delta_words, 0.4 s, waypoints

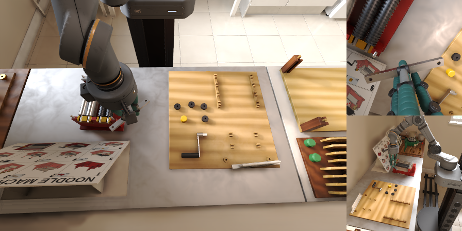R -129 497 206, 1 100 1, 29 -1 96, 25. Base. Camera 632, 2 93 38, 100 -2 0

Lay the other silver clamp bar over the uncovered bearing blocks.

R left 82 up 15 near 3 cw 27 tipleft 1 close 10 B500500500
